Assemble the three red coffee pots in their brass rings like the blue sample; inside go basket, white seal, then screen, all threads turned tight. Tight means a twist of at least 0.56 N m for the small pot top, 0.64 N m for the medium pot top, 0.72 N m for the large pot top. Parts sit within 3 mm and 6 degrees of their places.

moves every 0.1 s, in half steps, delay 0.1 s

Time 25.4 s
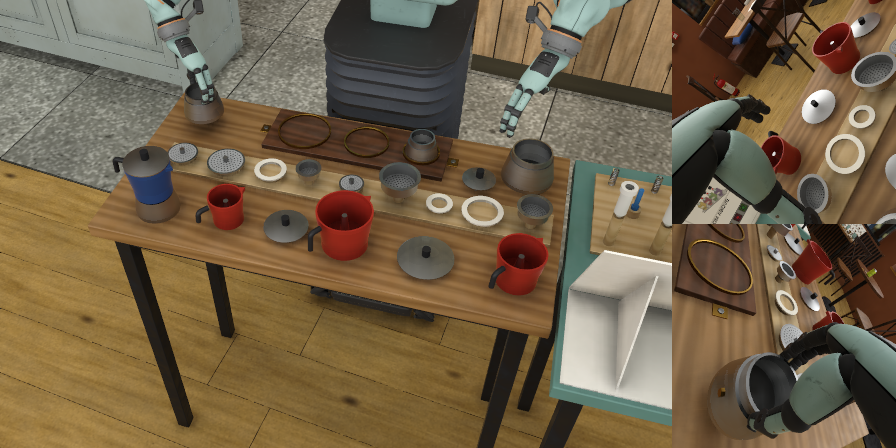C546 R427722559500600500556500417057t513505605i518575605m503575605e394652642 L575694500500600500561500579081t513531589i518390590m503389591e648648563

R602488477
R602492477
R602492479
R602492479
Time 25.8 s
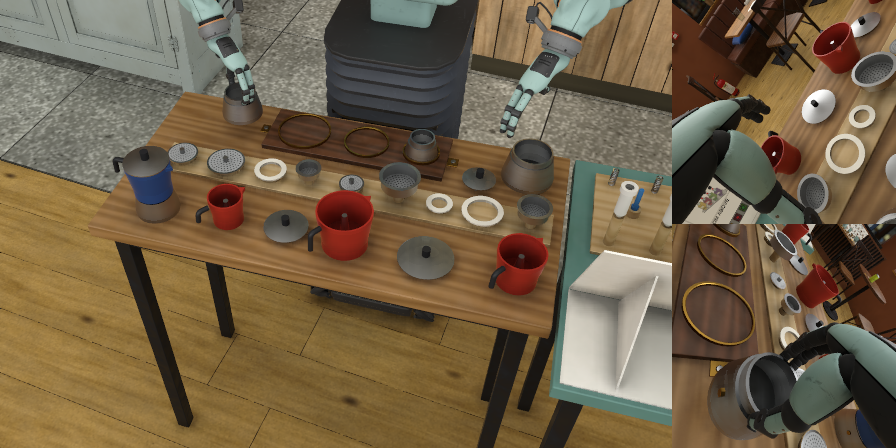C546 R449721554500600500556501417057t513505605i518575605m503575605e393668629 L575694500500600500561500579081t513531589i518390590m503389591e648648563

R604492479
R605490481
R602490479
R600492480
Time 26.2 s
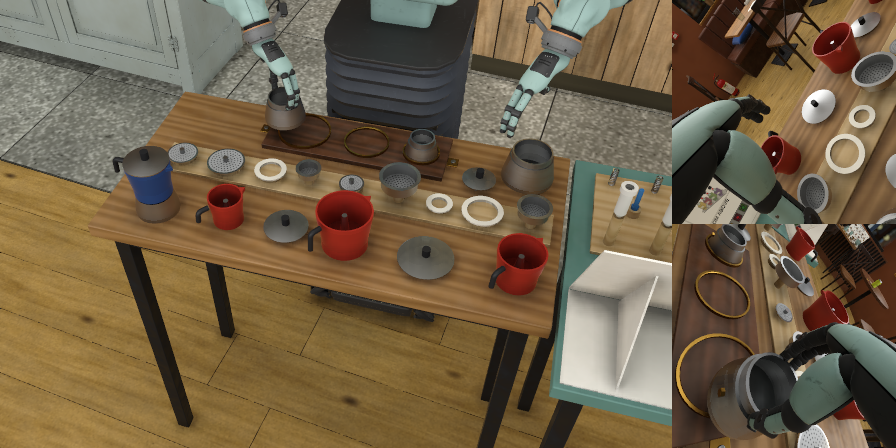C546 R472720549500600500556501417057t513505605i518575605m503575605e400682608 L575694500500600500561500579081t513531589i518390590m503389591e648648563

R602492479e563546401
R601494482
R596498481
R589502483
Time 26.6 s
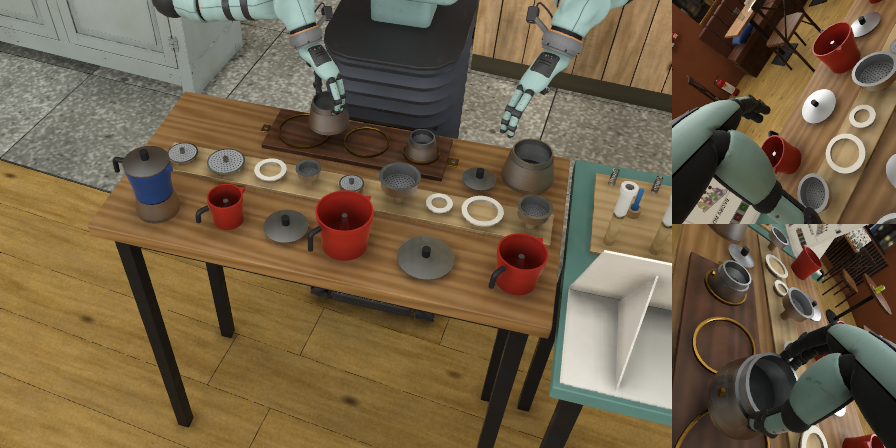C546 R497719543499600501556501417057t513505605i518575605m503575605e415690587 L575694500500600500561500579081t513531589i518390590m503389591e648648563

R571514488
R550522492
R522516498
hold
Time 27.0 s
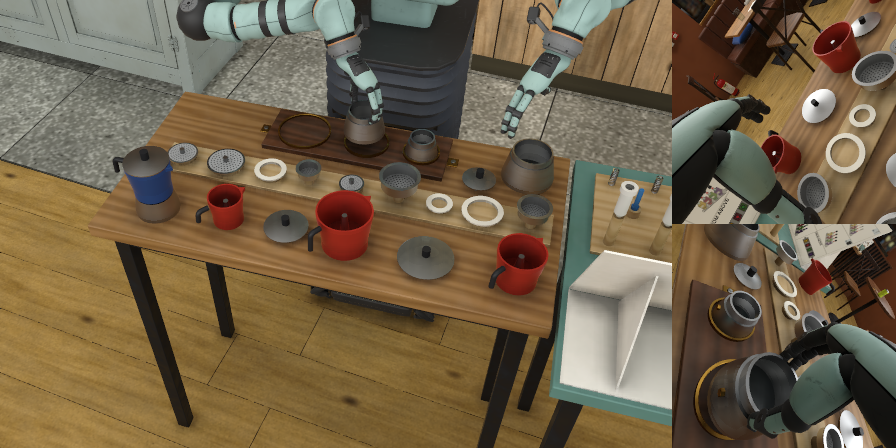C546 R509723541500600500556501417057t513505605i518575605m503575605e425694579 L575694500500600501561500579081t513531589i518390590m503389591e648648563

hold
R499496502
hold
R498502501498500501500
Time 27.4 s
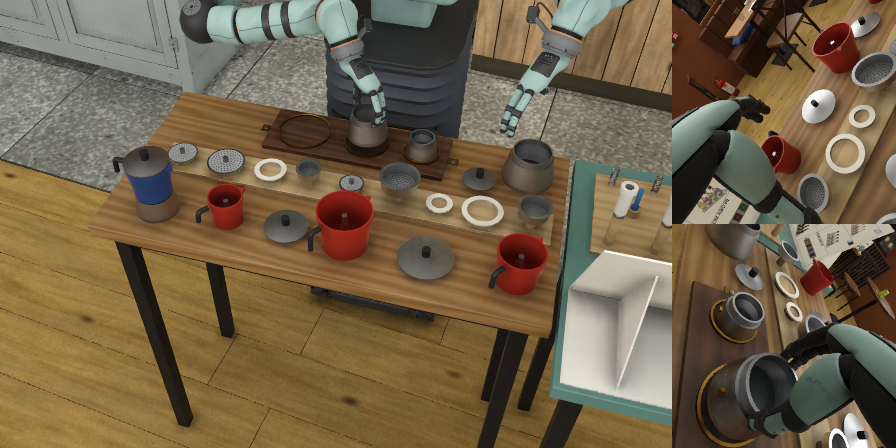C546 R509723541500600500556500417057t513505605i518575605m503575605e425694579 L575694500500600500561500579081t513531589i518390590m503389591e648648563

R496508501497500503500
R497512503
R499512502
R499510502
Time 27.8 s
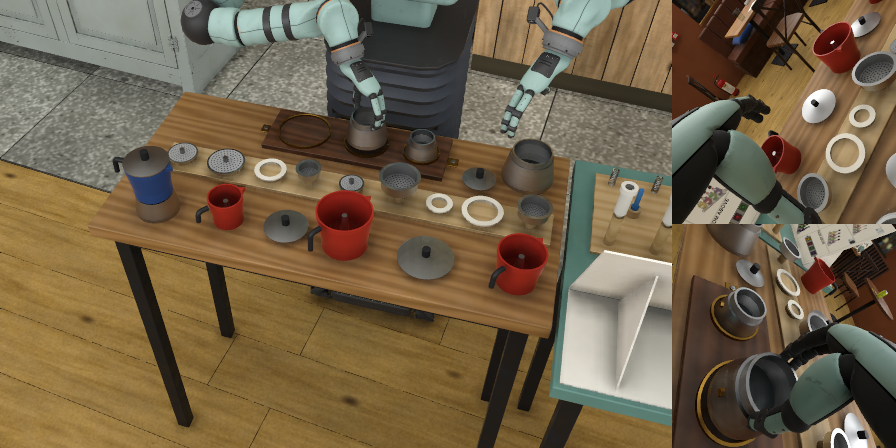C546 R509727541499600499556500417057t513505605i518575605m503575605e425696581 L575694500500600501561500579081t513531589i518390590m503389591e648648563

R499508502
R501508502
R501506502
R499502502
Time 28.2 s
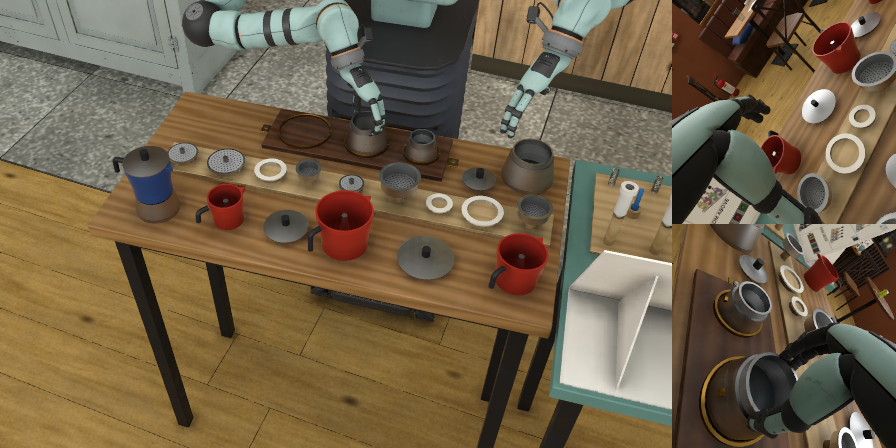C546 R509729541499600499556500417057t513505605i518575605m503575605e426698582 L575694500500600501561500579081t513531589i518390590m503389591e648648563

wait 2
Rt500515499i499491500m501495500
Rt500505500i500497500m500498500
Rt500499500i500501500m500501500
Rt500499500i500501500m500501500
Rt500498500i500502500m500502500
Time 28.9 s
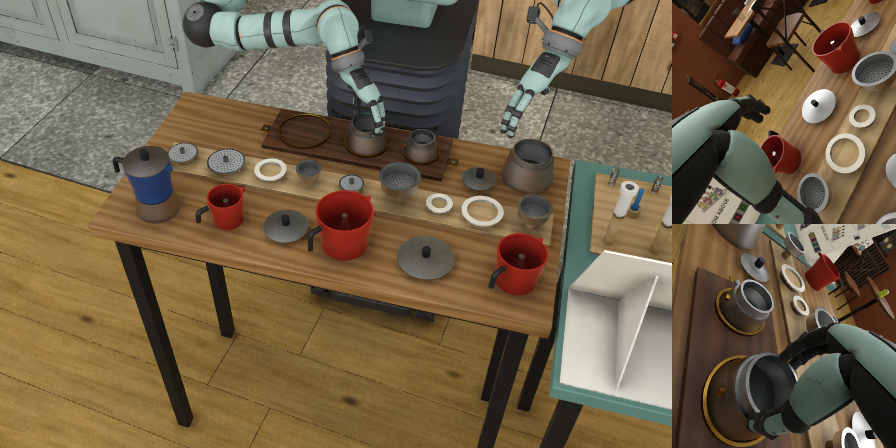C546 R509729541499600499556500417062t513503604i518577605m503577605e426698582 L575694500500600500561500579081t513531589i518390590m503389591e648648563

Rt500498500i500502500m500502500
Rt500494500i500505500m500505500
Rt500491500i500507500m500508500
Rt500493500i500506500
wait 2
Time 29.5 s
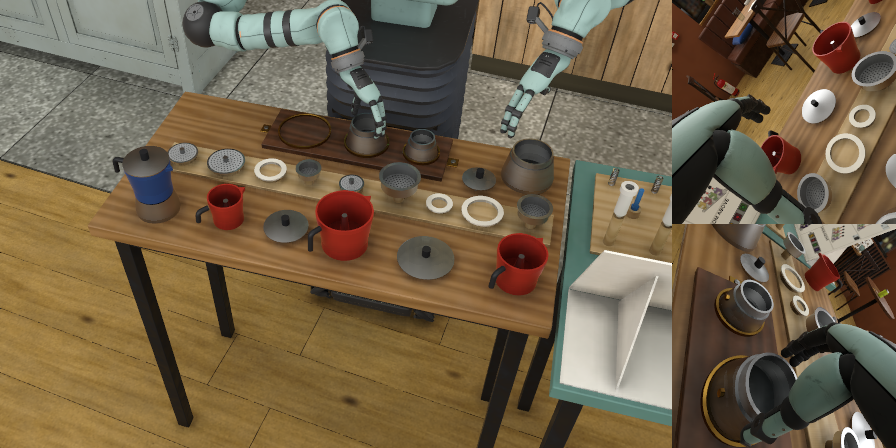C546 R509729541499600499556500417079t513494605i518585605m503585605e426698582 L575694500500600501561500579081t513531589i518390590m503389591e648648563

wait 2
R499496502
R499494502
R499486502
R498474501
R487462491500502500500
